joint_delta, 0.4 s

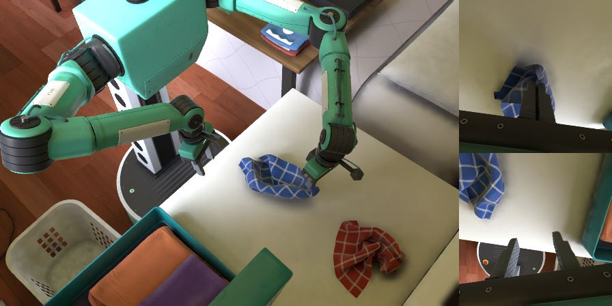R joints 126 42 -125 132 -83 63 63, 444 -168 967, 13 5 -99, 31 -95 -1, 49. L joints 86 16 -94 67 103 -81 -135, 673 20 876, -17 -20 -97, -7 -98 21, 2. Torso joints 584. Base. Camera 1048 -603 2059, -43 38 -82, 73 69 -7

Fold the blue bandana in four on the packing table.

R493465509498513501588500 L484452490402499489483498
